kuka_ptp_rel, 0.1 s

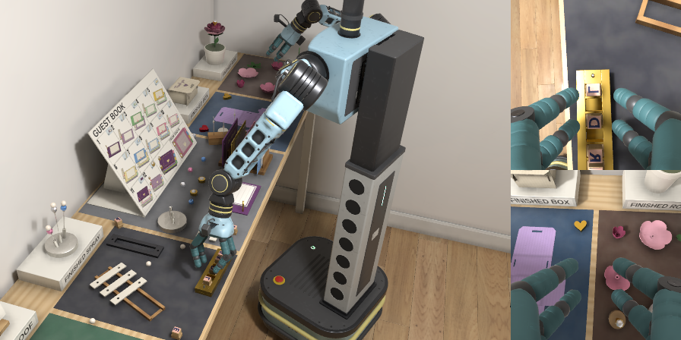R joints 30 61 -26 136 59 -82 120, 453 -188 201, 52 25 -82, 42 -91 0, 33, tips 19 -24 131, 19 24 131, -19 24 131, -19 -24 131. L joints 48 138 -113 107 -109 29 4, -12 693 62, -13 41 -90, 96 29 -1, 33, tips 19 25 132, 19 -24 131, -19 -25 131, -19 25 131. Torso joints 716. Base. Camera -727 1485 1147, 48 -65 -59, -78 -62 4

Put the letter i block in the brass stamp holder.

R: PTP_REL {A1 -0.04, A2 -0.01, A3 -0.03, A4 0.02, A5 -0.06, A6 0.02, A7 0.02}
R: GRIP(32.5)
L: PTP_REL {A1 -3.45, A2 1.07, A3 3.20, A4 3.78, A5 0.11, A6 -0.96, A7 -0.65}
L: GRIP(33.4)
